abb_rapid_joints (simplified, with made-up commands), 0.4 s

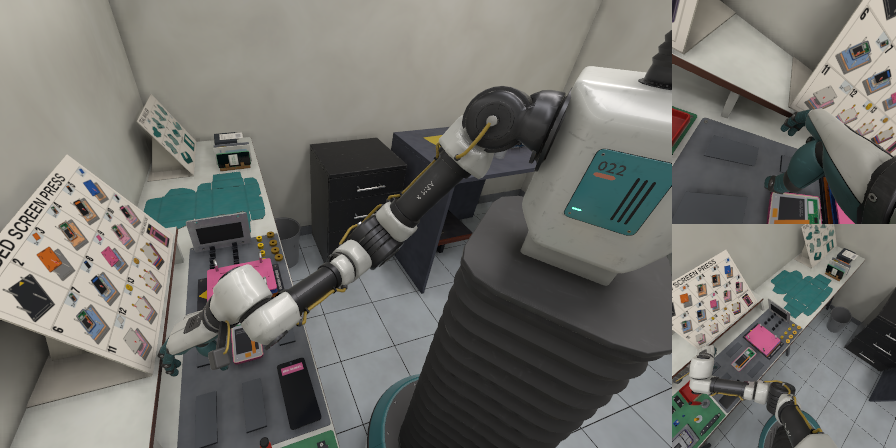R joints 13 27 85 -2 -73 49, 488 -487 109, 1 -2 -100, 65 -76 2, 76, tips 15 1 124, 24 92 125, 6 93 125, -10 40 66, -21 39 59. Torso joints 445. Base. Camera 600 -91 702, -65 -47 -60, -60 80 3
MoveAbsJ [13.2,27.1,85.1,-2.0,-72.8,49.4], v10, fine, tool0;
g_MoveTo 75.9;
Set_thumb [14.9,1.5,124.4];
Set_index [23.8,91.8,125.2];
Set_middle [6.5,92.8,124.8];
Set_ring [-9.7,40.5,65.6];
Set_little [-21.4,39.0,59.5];
Set_torso [444.7];
Set_base [0.0,0.0,0.0];

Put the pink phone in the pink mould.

MoveAbsJ [13.0,27.3,85.3,-1.7,-72.8,49.5], v80, fine, tool0;
Set_thumb [15.1,1.8,124.3];
Set_middle [5.8,92.0,125.1];
Set_ring [-9.8,40.5,65.7];
Set_little [-21.2,39.1,58.9];
Set_base [-45.8,-27.4,2.4];
